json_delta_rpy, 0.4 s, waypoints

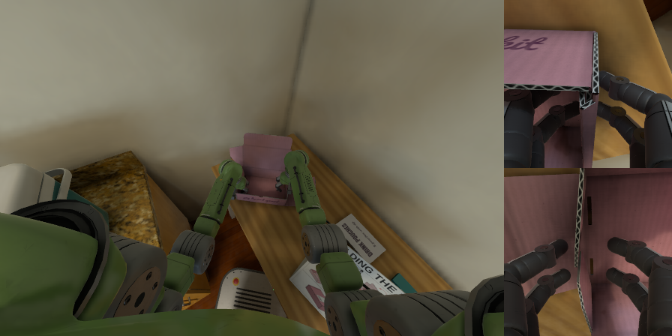R 564 -94 51, 9 0 -100, 0 100 0, 39, tips 18 -27 146, 18 28 147, -18 28 147, -18 -28 147. L 537 150 26, 24 -4 -97, 0 100 -4, 14, tips 19 14 144, 18 -16 144, -18 -13 144, -18 13 144. Base. Camera 106 12 814, 59 10 -81, 16 -99 0

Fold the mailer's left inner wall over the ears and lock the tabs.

{"right": {"position": {"x": -1.4, "y": 11.1, "z": 58.7}, "rotation": {"roll": 4.2, "pitch": -0.2, "yaw": 0.5}, "thumb": {"thumb_x": 0.0, "thumb_y": 0.6, "thumb_z": 0.1}, "index": {"index_x": 0.0, "index_y": 0.4, "index_z": -0.5}, "middle": {"middle_x": 0.0, "middle_y": 0.4, "middle_z": -0.1}, "ring": {"ring_x": 0.0, "ring_y": -0.4, "ring_z": -0.2}}, "left": {"position": {"x": 0.0, "y": 0.2, "z": -1.0}, "rotation": {"roll": 0.0, "pitch": 0.1, "yaw": 0.0}, "grip": 0.09, "thumb": {"thumb_x": 0.0, "thumb_y": -1.4, "thumb_z": -0.3}, "index": {"index_x": 0.0, "index_y": 1.4, "index_z": -0.3}, "middle": {"middle_x": 0.0, "middle_y": 7.2, "middle_z": -2.4}, "ring": {"ring_x": 0.0, "ring_y": -5.0, "ring_z": -2.0}}, "base": {"forward": 0.2, "left": -0.1, "turn_left": 0.0}}
